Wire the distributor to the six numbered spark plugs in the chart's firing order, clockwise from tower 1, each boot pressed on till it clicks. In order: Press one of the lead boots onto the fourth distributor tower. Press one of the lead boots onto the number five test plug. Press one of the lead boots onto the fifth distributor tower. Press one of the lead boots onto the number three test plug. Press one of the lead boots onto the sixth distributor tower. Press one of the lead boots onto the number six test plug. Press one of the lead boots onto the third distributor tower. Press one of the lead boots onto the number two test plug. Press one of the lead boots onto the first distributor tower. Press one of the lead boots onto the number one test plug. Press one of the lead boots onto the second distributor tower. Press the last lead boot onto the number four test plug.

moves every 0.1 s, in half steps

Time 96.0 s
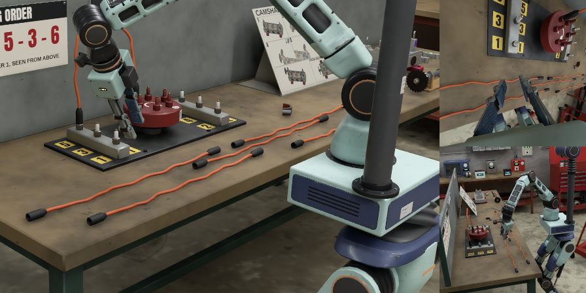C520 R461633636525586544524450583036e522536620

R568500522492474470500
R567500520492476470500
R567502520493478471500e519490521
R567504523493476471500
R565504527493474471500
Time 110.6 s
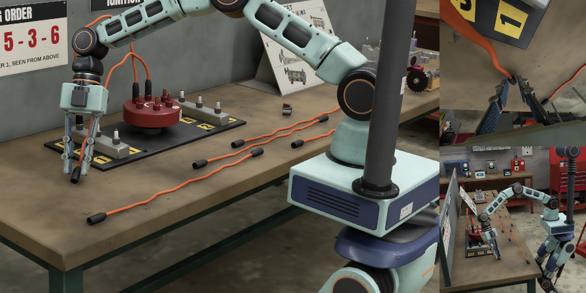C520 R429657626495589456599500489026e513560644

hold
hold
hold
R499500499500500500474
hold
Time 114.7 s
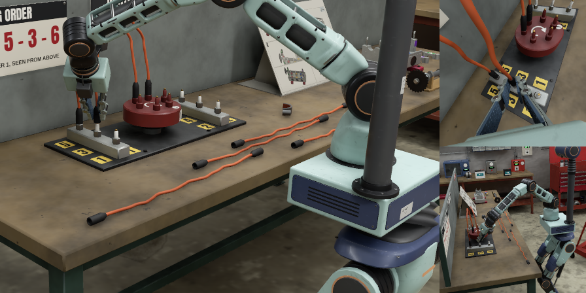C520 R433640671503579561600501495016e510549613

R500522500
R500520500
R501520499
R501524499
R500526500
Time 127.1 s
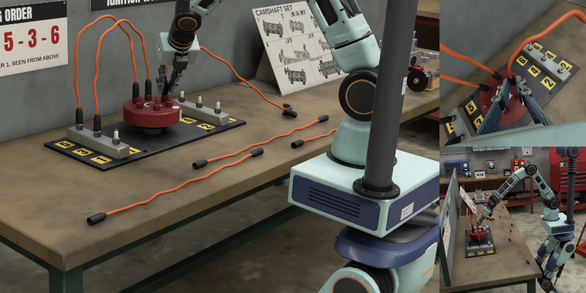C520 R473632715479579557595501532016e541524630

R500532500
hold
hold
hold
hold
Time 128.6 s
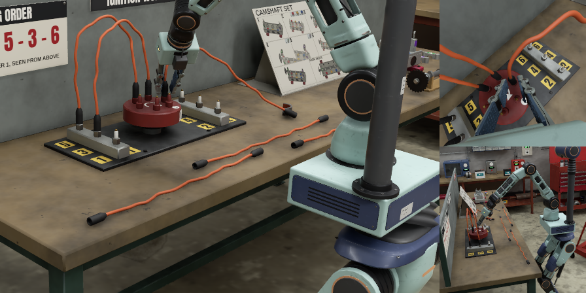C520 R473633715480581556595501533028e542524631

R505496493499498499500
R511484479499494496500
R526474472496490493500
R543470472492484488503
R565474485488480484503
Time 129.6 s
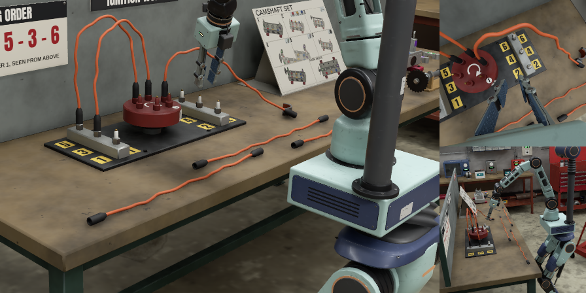C520 R502624712487592537578486562031e565516632

R589496525486472478500
R586504533486472478500
R580510541486472478500
R578514551484470477500
R578516556486470475500
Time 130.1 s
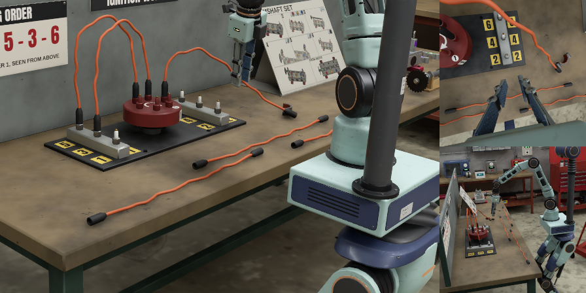C520 R523625720496597523558483580031e570518641

R576520558487472477500
R575518556488472478500
R576518558487472477500
R571520558487472477500
R566522562487472477500
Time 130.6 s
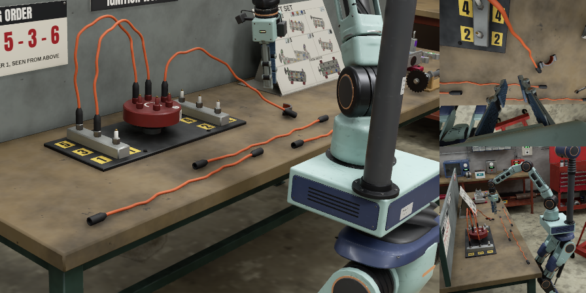C520 R545630737514598510528486595031e570526657

R550526565487472479500e498552569
R536530573488472478500e489566574
R519538572488474478500
R504546567490474480500
R496546552491478484500
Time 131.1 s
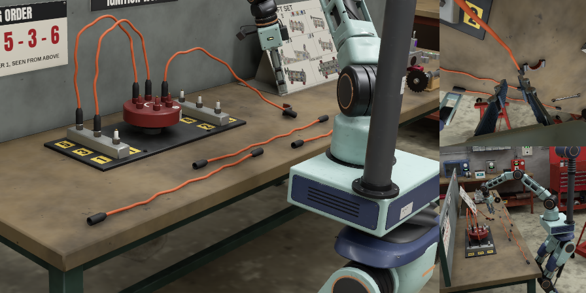C520 R554639755531595503501496600031e566546677

R494542535494484487500
R493530519498490491500
R494514508
hold
hold
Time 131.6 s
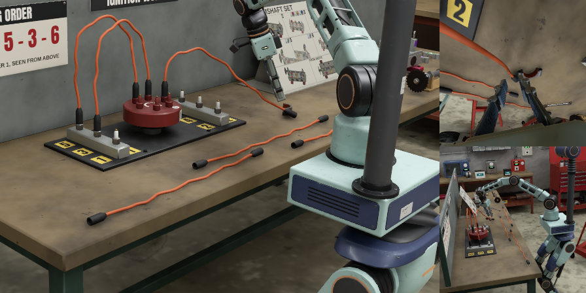C520 R553646761537593503493500600031e561555682

hold
R501512499501494501495
R502526496500488503500
R506532492500484503500
R506532489500484503500
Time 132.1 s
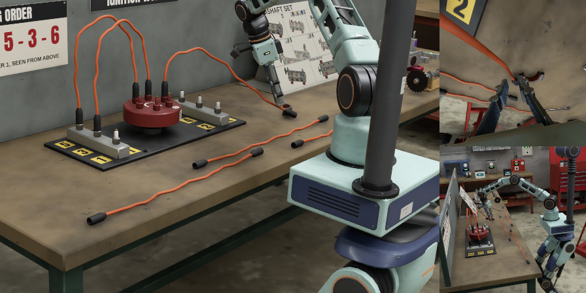C520 R553650760536593506485500599026e563553681

R507522481
R507512475500496500500
R507504472
R509500471
R507500475
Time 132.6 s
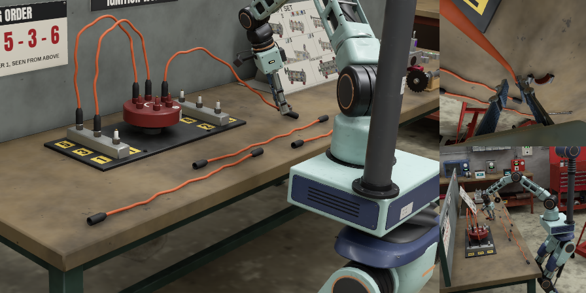C520 R555654753535593508480499598026e565547678

R505500479
R502500487
hold
R500500500
hold
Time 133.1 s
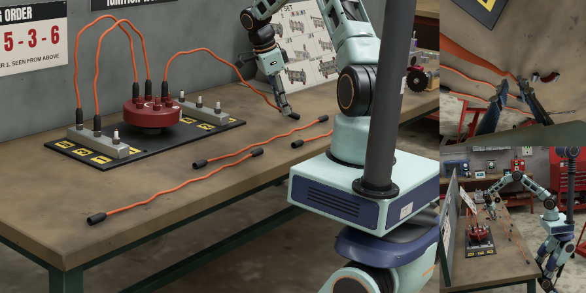C520 R556654750535593508480499598026e565545676

hold
hold
R500502506500490497500
R502504511502480493500
R505506514502476490500
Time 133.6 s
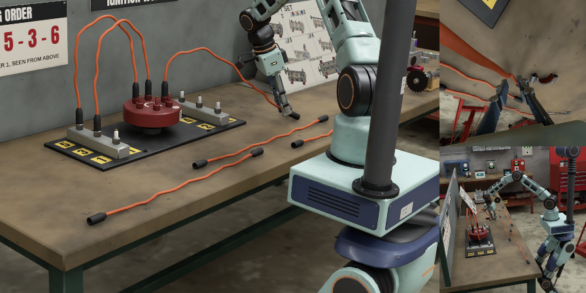C520 R556654752536593511473499596026e565545676

R511506515502476490500
R519510515503484494500
R525512515
R525514513500498500500
R521512511
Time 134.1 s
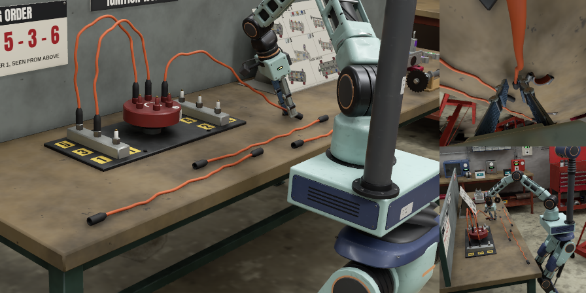C520 R561657755539591516462500592026e565546677

R515508508
R511504506
R506502503
hold
R500500500500500500474
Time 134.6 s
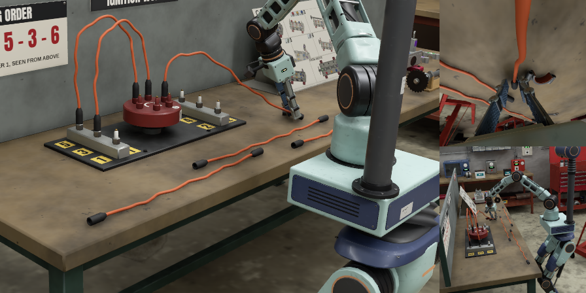C520 R564658757539591516462500592026e566547678

hold
hold
hold
hold
hold
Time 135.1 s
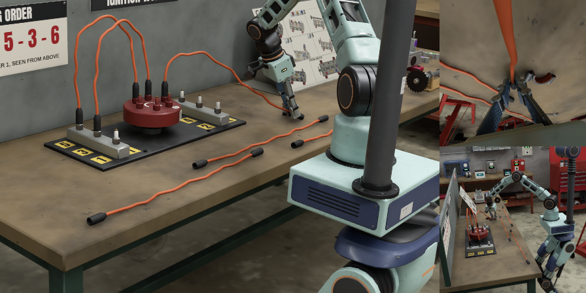C520 R564658757539591516462500592017e566547678

hold
hold
R500500492500512500500
R504500486500522500511
R503500489500516500500
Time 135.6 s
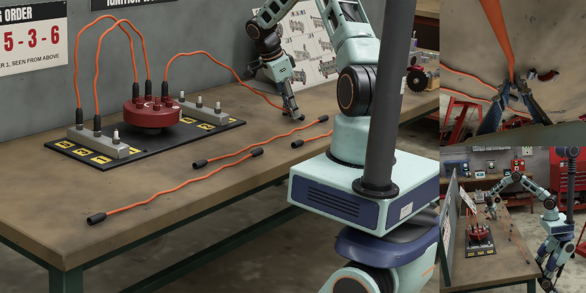C520 R564658755540591513469500595018e565547678

hold
hold
hold
hold
hold
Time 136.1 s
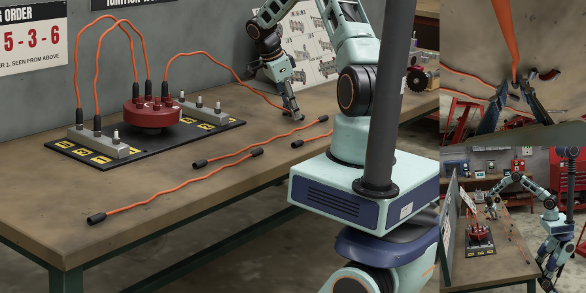C520 R564658755540591512471500596028e565547678

R506500503500506500497
R514500506500510500500
R518500508500512500500
R517500507500512500500
hold
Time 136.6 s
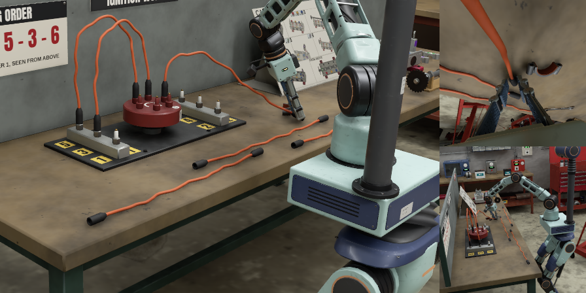C520 R568658756541591508480500598025e566550680

R504500502
hold
hold
hold
R500500500501500499475
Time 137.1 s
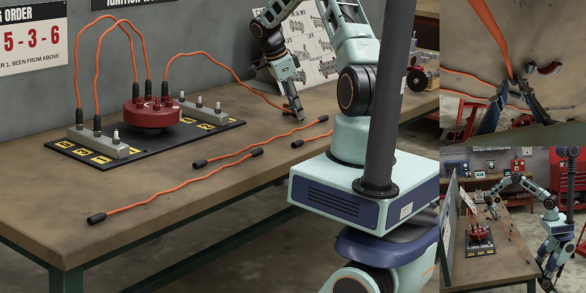C520 R568658756541591509480500598024e566550680

hold
hold
R500500500
hold
hold
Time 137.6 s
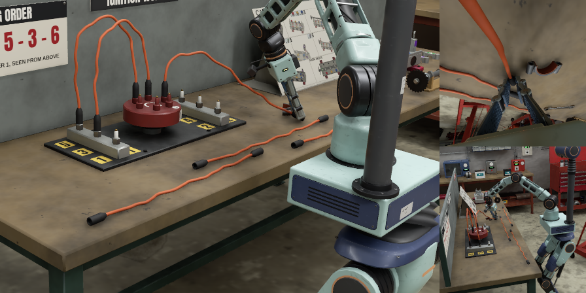C520 R568658756542590509480499598016e566550680

hold
hold
R499480501497502506500
R494460503497502511500
R481446503496500520500
R464444502496500525500
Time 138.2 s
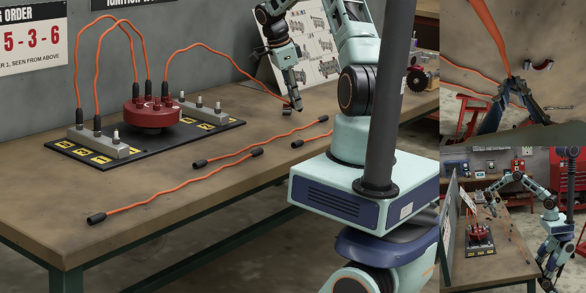C520 R566651756534594507481500598016e570546678

R440452505494500529500
R420462507493500534500
R407472511492500536500
R403474509492500536500
R400476509491500538500
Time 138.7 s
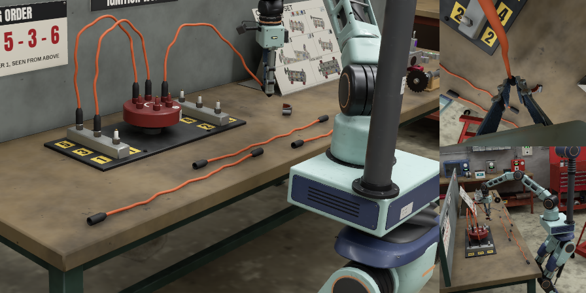C520 R542640759501600500481500598016e574547680

R399476510492500539500
R402478510494500538500
R403476509494500538500
R400478509494500538500
R400482509492500536500
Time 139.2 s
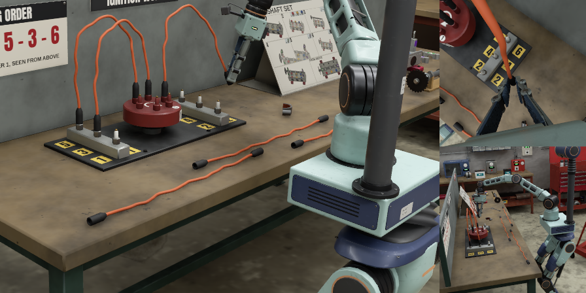C520 R515633762466594494481500598016e574557685

R401492503494500535500
R404502495494500532500
R407510489496500531500
R410518487496500528500
R430518488496502522500
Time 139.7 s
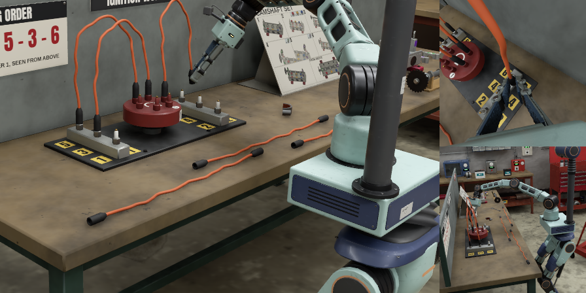C520 R490635760442581489480500598016e571567690

R451514490498502515500
R475506493500500508500
R492502497
hold
hold
hold
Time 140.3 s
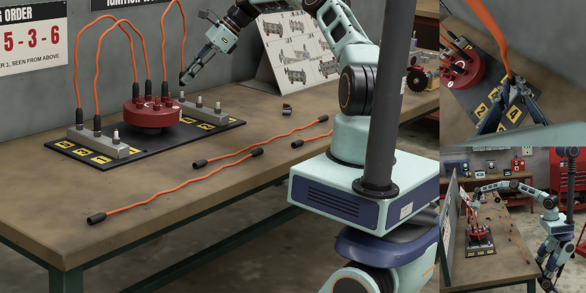C520 R485636759438577488481499598016e571569691

R499506499
R499512496
R500518497
R500518500
R500522500
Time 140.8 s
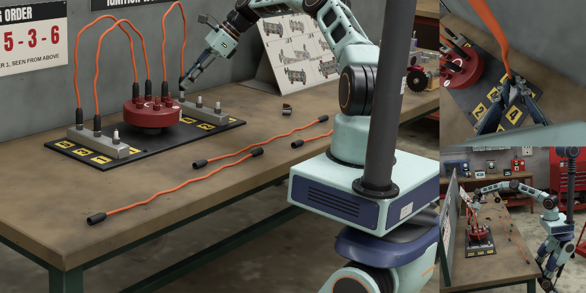C520 R485640758438577488481499598016e571570691

R499520499
R501518499
R500522500
R500528500
R499526499
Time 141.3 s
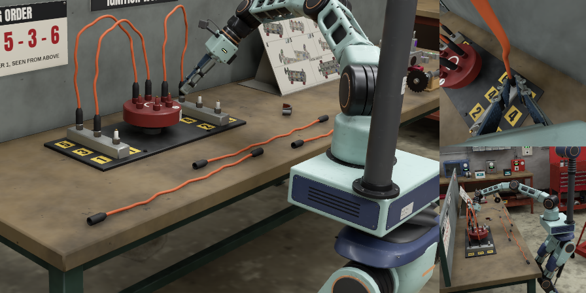C520 R485644758437577489481499598016e572572692

R499530499
R499534499
hold
hold
hold
R499514499
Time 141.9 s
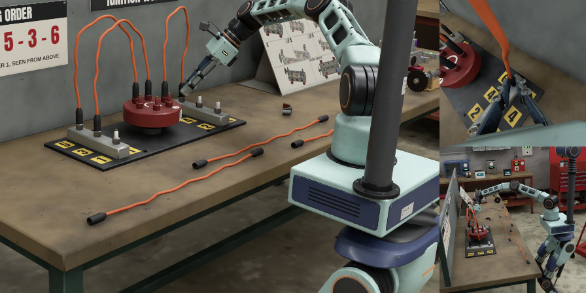C520 R485645758436576489481499598016e572573692

R499502499
R499498499499500496500
hold
R499498499
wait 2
R499498499500500500511
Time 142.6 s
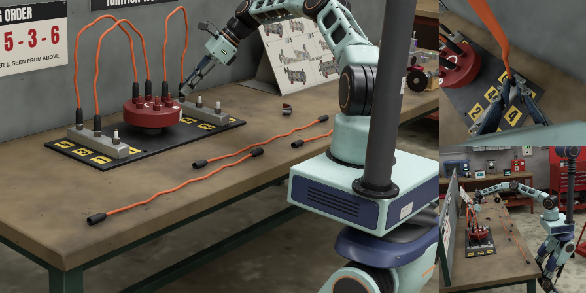C520 R485645758437577488481499598016e572572692

hold
hold
hold
R510494502499502499500
R525484504494506497500
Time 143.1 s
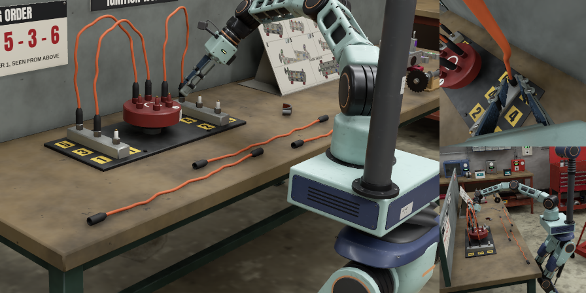C520 R486644758438577488482500598027e572571692

R542474502489510494509
R555470496483516491500
R566474486479520489500e536464489
R571482477477522486500e539462486
R568490471475524485500
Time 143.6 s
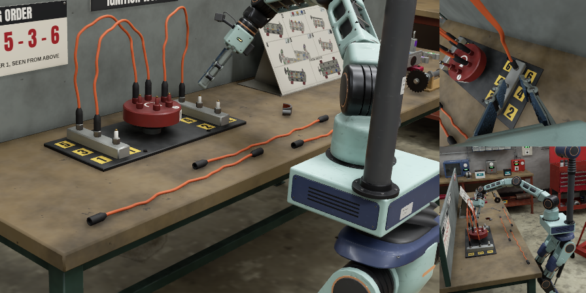C520 R499638756442580486496514599036e580563689

R565492468475524485500
R568492468475524485500
R568492468474526486500
R565492468474526486500
R565494468475524485500
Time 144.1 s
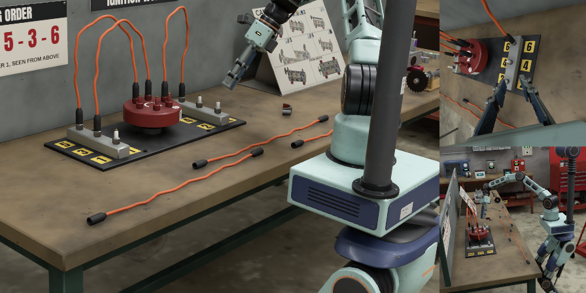C520 R519635747449584479525537589036e587552683

R565492468475524485500
R565492468474524486500
R558494466474524486500
R549496461474524483500
R524496455475524485500
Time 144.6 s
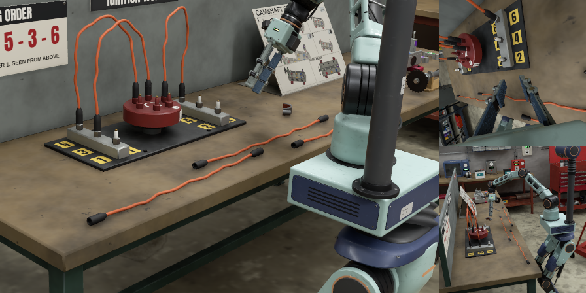C520 R535634737455584471550551570036e591545679

R498498448475524485500
R481500440474524486500
R471500438474524486500
R467500433475526485500
R464500433475526485500
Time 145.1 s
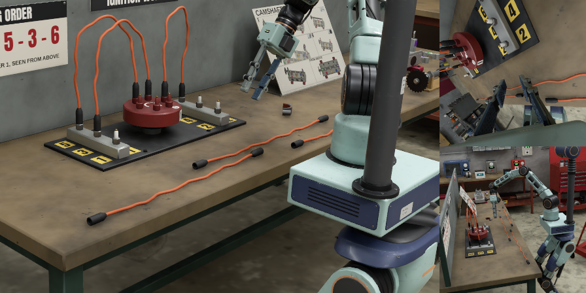C520 R530633721458582461571556542036e587539673

R465502434475524485500
R464502433474526486500
R464502433474526486500
R465502434474526486500
R467506436474524486500
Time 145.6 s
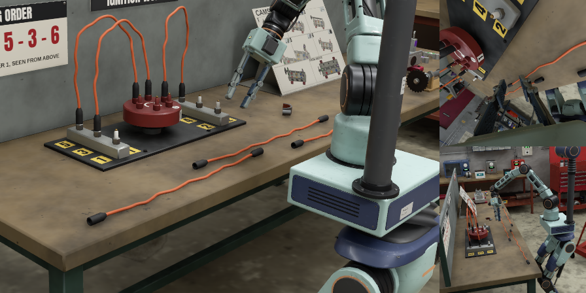C520 R521634703458577452585552509036e581534668

R468508435475524485500
R470510433475524485500
R471514435475526487500e493494493
R471516435475526487500e495496494
R472516436477524486500
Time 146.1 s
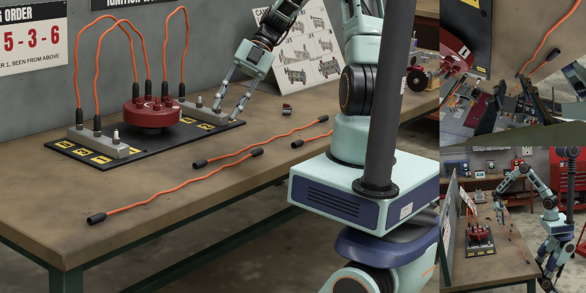C520 R512637685456571445590538477036e578532666

R470516433475524485500
R471516435475526485500
R474516435475526487500
R474516435475526487500
R475522442477524486500
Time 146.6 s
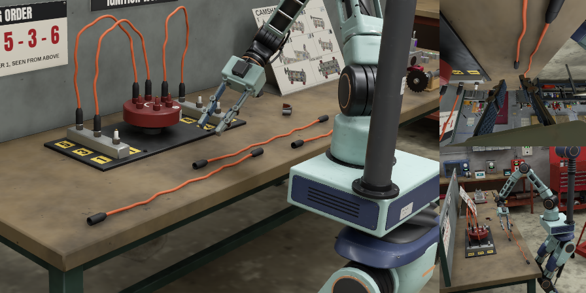C520 R504642667451564440584517449036e574531664

R478528452478522488500
R485532465479520489500
R492532483485516492500
R496526493492510494500
hold
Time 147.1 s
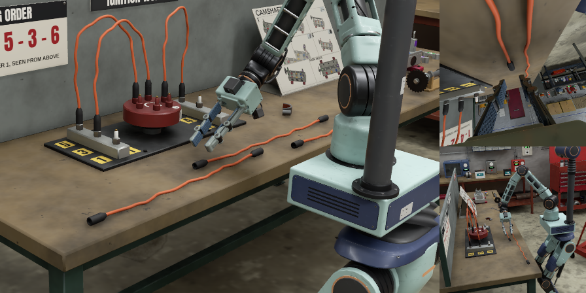C520 R500650659447558439576500435036e571535668

hold
R501500501
hold
R501506499500500500489
R501516499
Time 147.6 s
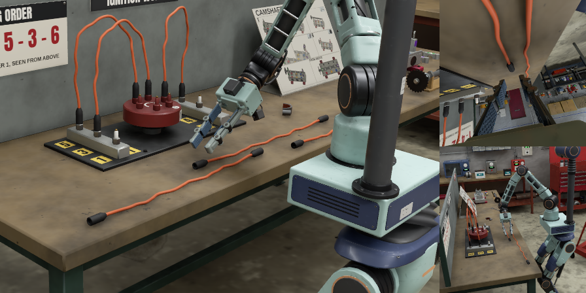C520 R501651659447559439576500435036e571535669

R502526496
R502530496501500501500
R500532494
R497526497
R497520497
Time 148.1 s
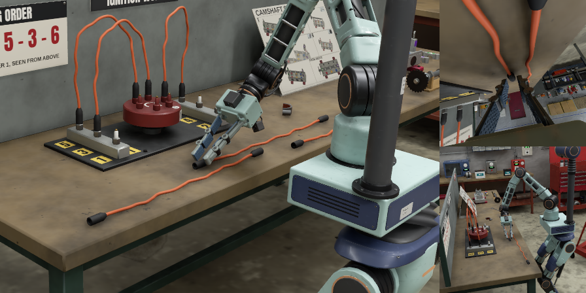C520 R501658658446558439576501435025e570540673

R499512499501500499500
R500506500
hold
hold
R500500500500500500474
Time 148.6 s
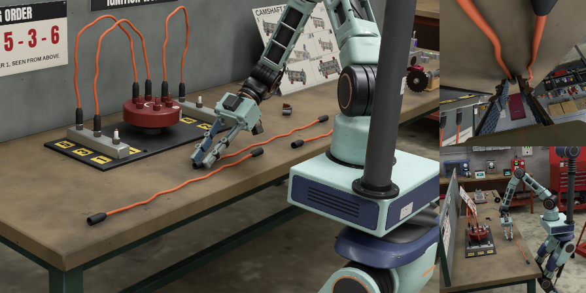C520 R500660658447559439576501435025e570541674

hold
hold
hold
hold
hold
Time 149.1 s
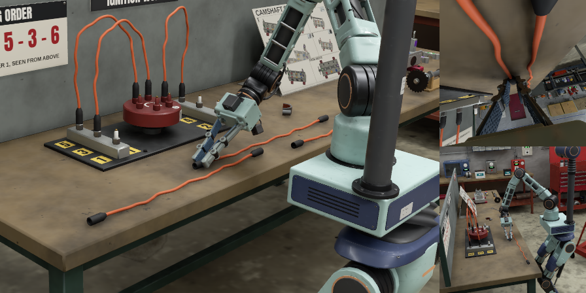C520 R500660658447559439576501435017e570541674

hold
hold
R499486499506500495500
R497470500512500489500
R493454501521498484500
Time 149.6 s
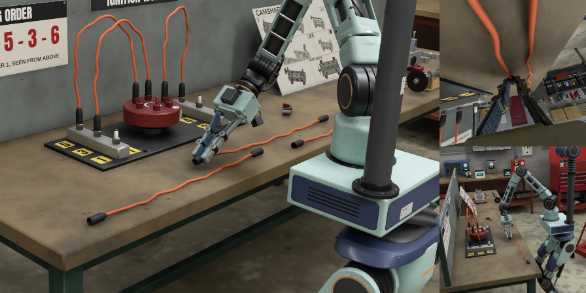C520 R500657658449564442576501435016e569536669

R488448505524498481500
R478446514527496479500
R470450524528494477500
R463452533529494479500
R459456535529494479500
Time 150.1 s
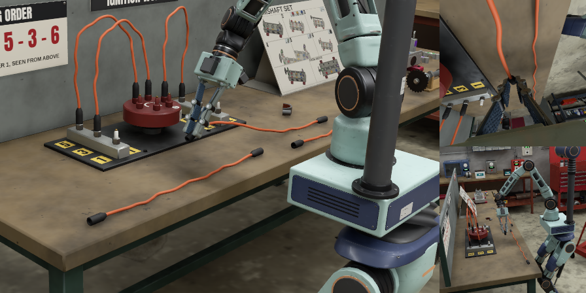C520 R493642664468586461579502438016e563522647

R459458535529494479500
R457456536531494478500
R457456536531494478500
R458458537531494480500
R458460537531494480500
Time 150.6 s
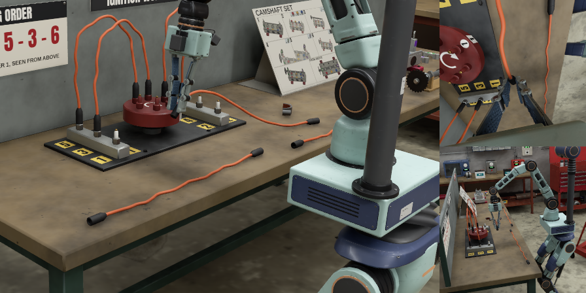C520 R481630673488598486583502444016e554521638

R459462535531494480500
R460468530531490480500
R466478528531486483500
R469484525529480487500
R471490521527478489500
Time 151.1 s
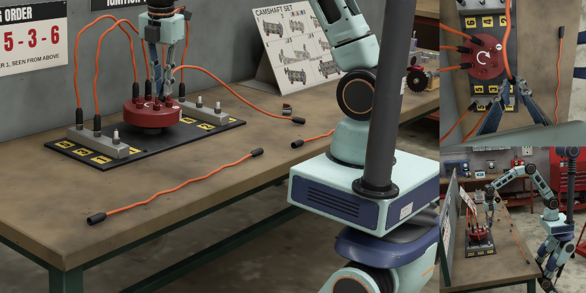C520 R472623681504599513590503456016e543524633

R472496517526476490500
R472498517527474492500
R474498518527474492500
R476498519527474492500
R475498520526472493500
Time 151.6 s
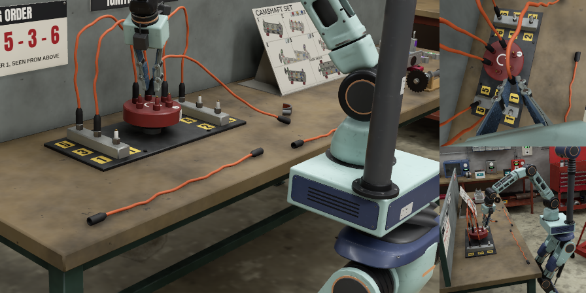C520 R465622686506592538598503479016e537526628

R478498520524472494500
R481500520520470495500e500498494
R485502522517468498500
R487504525513466499500
R489504523510464502500
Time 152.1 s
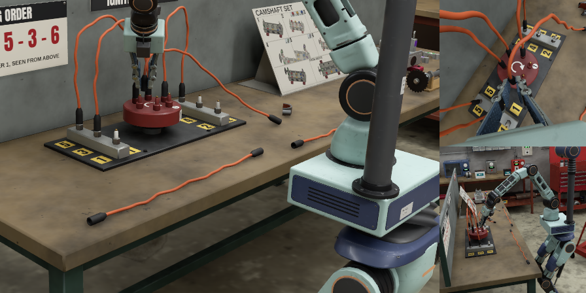C520 R460623692494585553600501509016e537526627

R490504525510464502500
R492502524510468502500
R492502518508474500500
R495502512506482500500
R498500507503490500500
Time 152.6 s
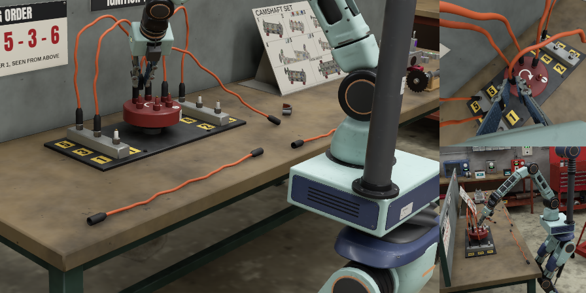C520 R458624697480581556595501533016e541523627

R500500503
hold
hold
hold
hold
R500506500
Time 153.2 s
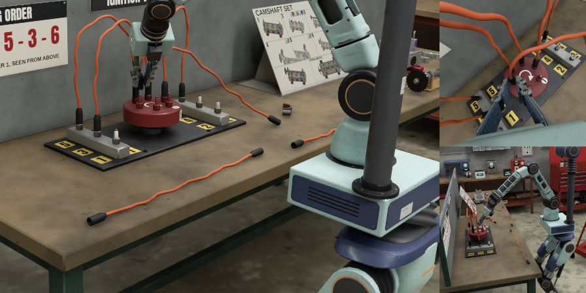C520 R458624697480581556594501533016e541523627

R500514500
R500520500
R500520500
R500520500
R500520500
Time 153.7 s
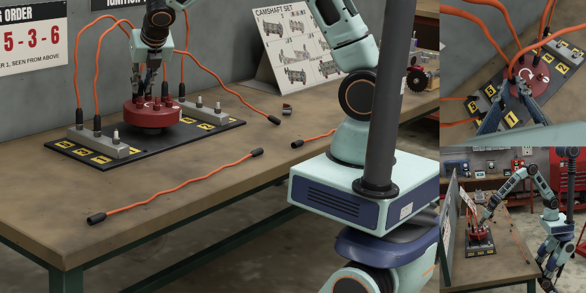C520 R458628697480581556594501533016e539525628

R500522500
R500520500
R501526499
R500530500
R500530500
